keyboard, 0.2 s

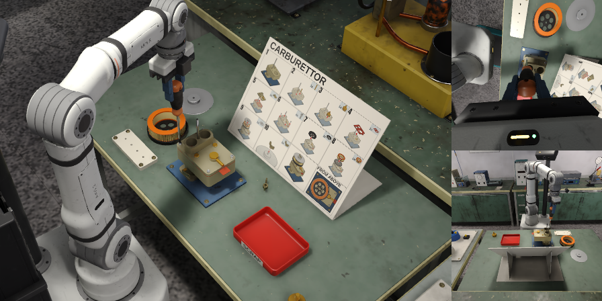R -126 1008 1132, 0 100 -1, 58 1 82, 31. Base. Camera 1292, 0 73 68, 100 0 0

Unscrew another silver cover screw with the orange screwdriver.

> d2 w1 e24 x31
